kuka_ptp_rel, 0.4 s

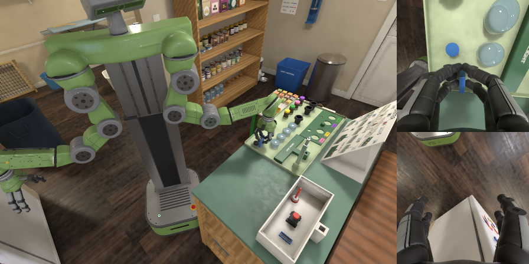R joints 75 -12 59 70 105 165 36, 188 -583 106, 0 0 -100, 100 -10 0, 126, tips 18 -74 147, 18 74 147, -18 74 147, -18 -74 147. L joints 85 -23 78 48 135 128 -94, 117 595 52, 0 1 -100, 81 59 0, 0, tips 19 4 147, 18 -8 147, -18 -13 146, -18 11 147. Torso joints 670. Base. Camera 787 127 853, -72 11 -69, 22 97 -8

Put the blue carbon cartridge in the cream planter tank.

R: PTP_REL {A1 -0.03, A2 -0.08, A3 0.10, A4 0.00, A5 -0.05, A6 0.04, A7 -0.01}
L: PTP_REL {A1 -8.05, A2 -2.04, A3 5.21, A4 2.24, A5 -6.65, A6 10.14, A7 11.60}
L: SET_thumb({thumb_x 0.0, thumb_y 1.0, thumb_z -0.3})
L: SET_index({index_x 0.0, index_y -1.5, index_z 0.6})
